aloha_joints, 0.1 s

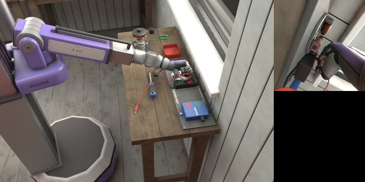R joints 15 68 89 -111 -26 36, 712 -297 55, 22 -95 -24, 97 22 0, 0, tips 15 39 104, 20 56 105, 7 33 70, -8 29 64, -17 31 57. Torso joints 630. Camera 175 -1084 950, 21 66 -72, 93 -36 -6
[0.262, 1.191, 0.089, -1.934, -0.445, 0.637, 0.00, 0.015, 0.039, 0.104, 0.020, 0.056, 0.105, 0.007, 0.033, 0.070, -0.008, 0.029, 0.064, -0.017, 0.031, 0.057, 0.630]

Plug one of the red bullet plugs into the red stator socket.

[0.261, 1.195, 0.088, -1.928, -0.444, 0.628, 0.00, 0.021, 0.061, 0.082, 0.023, 0.038, 0.092, 0.007, 0.032, 0.070, -0.009, 0.029, 0.064, -0.016, 0.031, 0.058, 0.630]
